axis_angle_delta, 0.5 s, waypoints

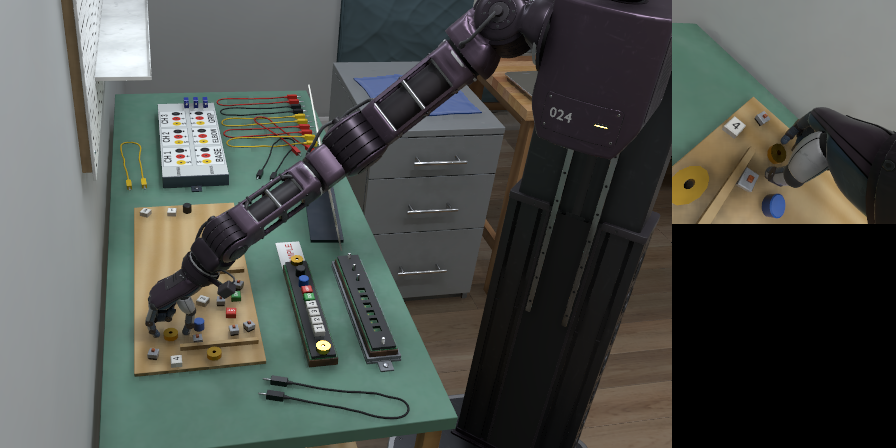R 514 -492 24, 0 0 -100, 71 -70 0, 23, tips 13 15 105, 13 64 105, 5 36 63, -9 34 56, -18 33 50. Base. Camera 1223 226 896, -73 -42 -54, -54 84 7

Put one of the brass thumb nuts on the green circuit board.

position: 0.0 0.0 0.0; rotation: 0.65 -0.76 -0.08 0.5; gripper: 1.3; thumb: 0.0 0.7 0.0; index: 0.0 -0.7 0.0; middle: 0.0 0.0 0.0; ring: 0.0 0.0 0.0; little: 0.0 0.0 -0.1
base: 0.0 0.0 0.0
